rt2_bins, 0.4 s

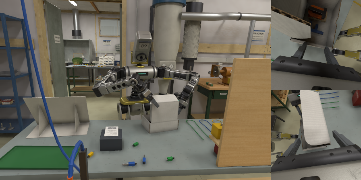R 488 -70 204, 2 64 -76, 100 -3 0, 110. L 449 120 84, -2 -51 -86, -100 3 0, 60. Base. Camera 1406 -538 550, -91 34 -25, 34 94 2

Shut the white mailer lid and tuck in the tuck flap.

0 124 170 127 58 130 127 0 128 128 128 128 128 128 116 128 128 128
